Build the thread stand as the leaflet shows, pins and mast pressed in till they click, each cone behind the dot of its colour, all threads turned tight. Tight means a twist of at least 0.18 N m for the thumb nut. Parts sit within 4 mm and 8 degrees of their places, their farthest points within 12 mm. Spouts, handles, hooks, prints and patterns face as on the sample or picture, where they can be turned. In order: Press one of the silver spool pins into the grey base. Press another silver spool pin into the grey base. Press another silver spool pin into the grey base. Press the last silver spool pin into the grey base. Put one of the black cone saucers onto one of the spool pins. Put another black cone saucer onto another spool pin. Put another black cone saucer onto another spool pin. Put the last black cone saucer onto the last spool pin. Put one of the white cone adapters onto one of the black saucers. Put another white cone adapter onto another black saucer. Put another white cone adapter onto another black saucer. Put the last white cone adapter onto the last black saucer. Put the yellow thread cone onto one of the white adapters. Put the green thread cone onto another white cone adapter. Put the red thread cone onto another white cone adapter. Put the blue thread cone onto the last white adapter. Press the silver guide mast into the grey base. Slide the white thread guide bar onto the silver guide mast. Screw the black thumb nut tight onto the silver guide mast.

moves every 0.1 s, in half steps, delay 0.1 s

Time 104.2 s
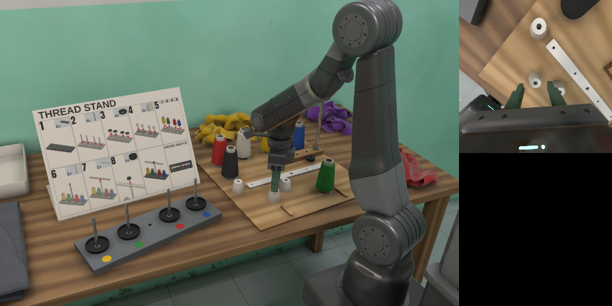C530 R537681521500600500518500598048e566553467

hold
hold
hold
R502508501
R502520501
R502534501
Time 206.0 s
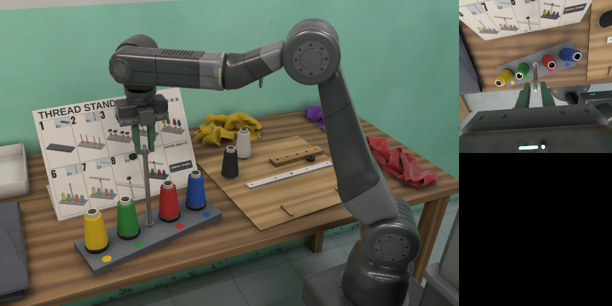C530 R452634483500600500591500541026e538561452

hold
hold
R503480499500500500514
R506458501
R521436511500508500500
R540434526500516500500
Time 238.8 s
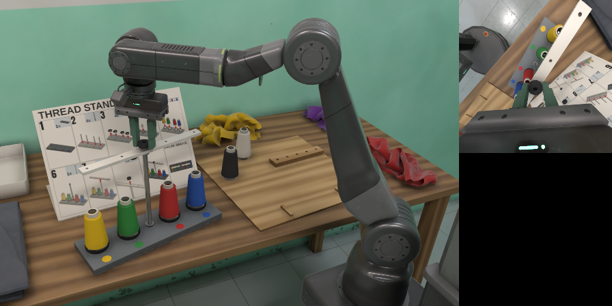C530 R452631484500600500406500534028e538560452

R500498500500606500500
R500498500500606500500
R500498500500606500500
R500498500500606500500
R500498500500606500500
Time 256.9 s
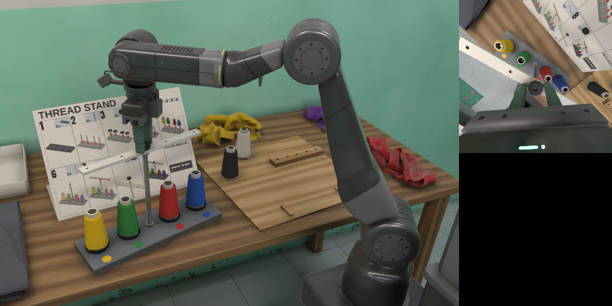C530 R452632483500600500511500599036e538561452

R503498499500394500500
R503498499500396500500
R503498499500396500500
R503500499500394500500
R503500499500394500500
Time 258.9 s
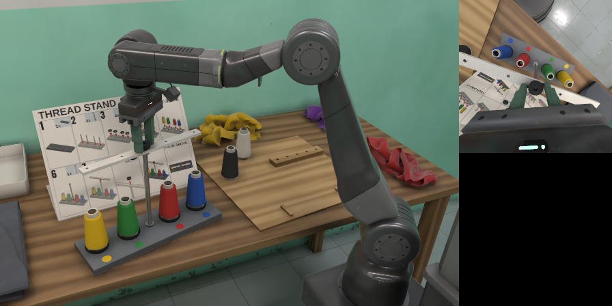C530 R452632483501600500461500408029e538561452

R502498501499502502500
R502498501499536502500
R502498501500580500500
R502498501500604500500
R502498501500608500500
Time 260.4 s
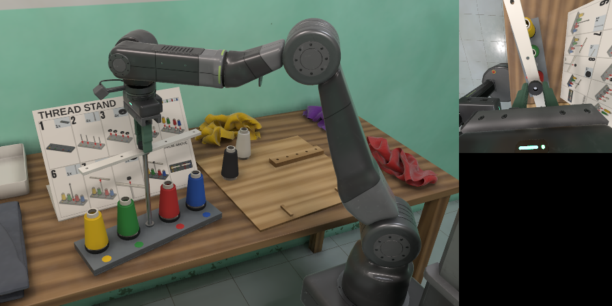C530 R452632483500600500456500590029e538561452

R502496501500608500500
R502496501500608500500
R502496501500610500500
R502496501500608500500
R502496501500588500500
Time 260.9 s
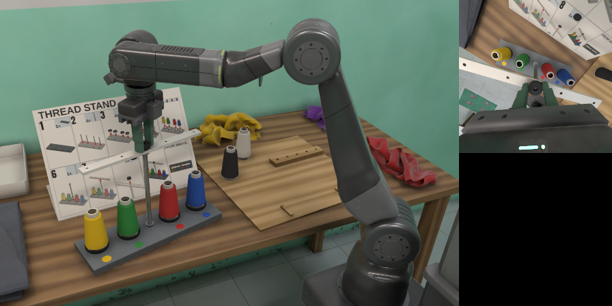C530 R452632483500600500553500585029e538561452

R502496501500562500500
R502496501500548500500
R502496501500544500500
R502496501500544500500
R503496499502542501500
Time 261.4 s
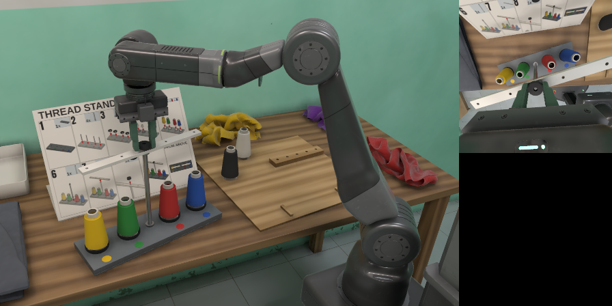C530 R452632484500600500591500541029e538561452

R503496499502534501500
R503496499500524500500
R503496499500518500500
R503496499500516500500
R503496499500516500500
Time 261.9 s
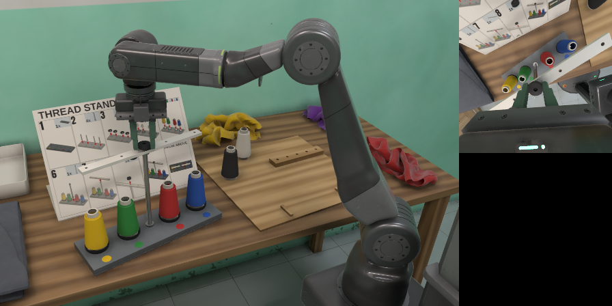C530 R452632484500600500599500517028e538561452

R503496499500518500500
R503496499500518500500
R503498499500500500500
hold
hold
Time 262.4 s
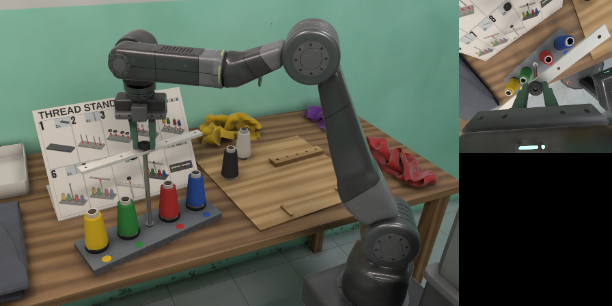C530 R452632484500600500600500506028e538561452

hold
hold
R503498499500544500500
R503498499500582500500
R503498499500566500500
R502498501500528500500
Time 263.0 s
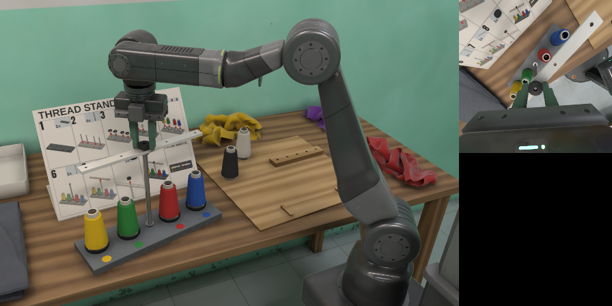C530 R452632484500600500598500479029e538561452

hold
hold
R503498499500502500510
R503498499502502501509
hold
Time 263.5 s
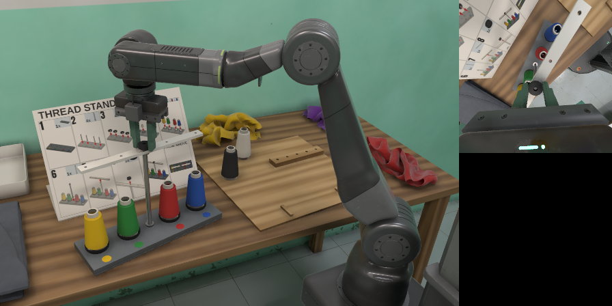C530 R452632484501600500595500468029e538561452

hold
R502496501
R503482499
R505464498
R519442494
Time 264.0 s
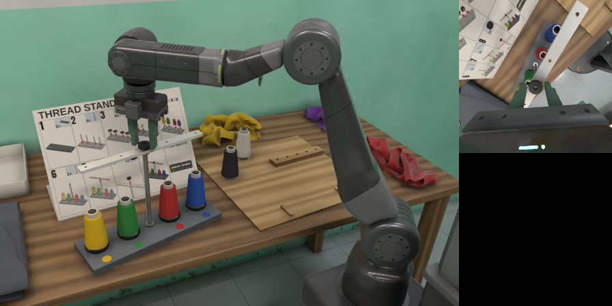C530 R452629484500600501594500467038e538561452

R538430489
R560436482
R571452477
R563468480
R544480485
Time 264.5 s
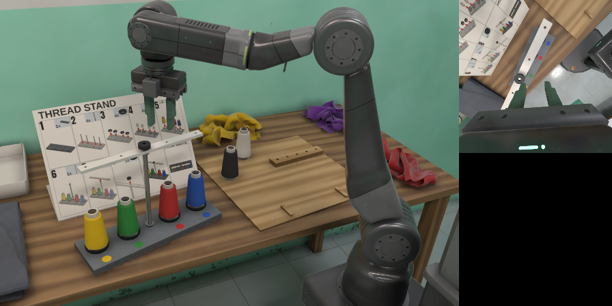C530 R465615480500600501595500467038e550555449

R523490495498500499500
hold
hold
R503500499
hold
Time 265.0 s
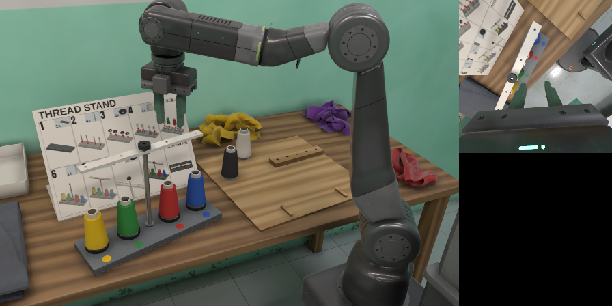C530 R469613478500600500595500467038e556553448

hold
hold
hold
hold
hold
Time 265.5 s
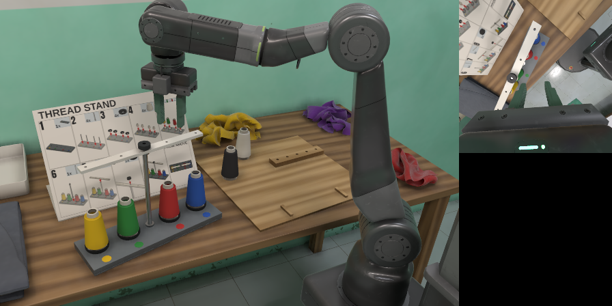C530 R469613478500600500595500467038e556553448

hold
hold
hold
hold
hold
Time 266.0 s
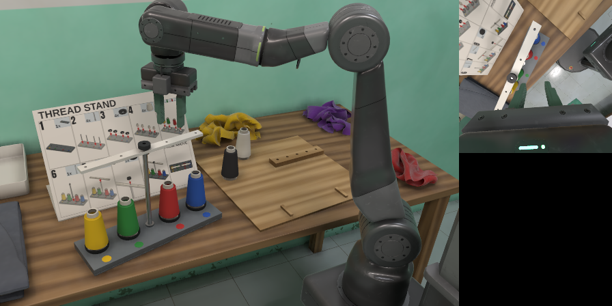C530 R469613478500600500595500467038e556553448

done
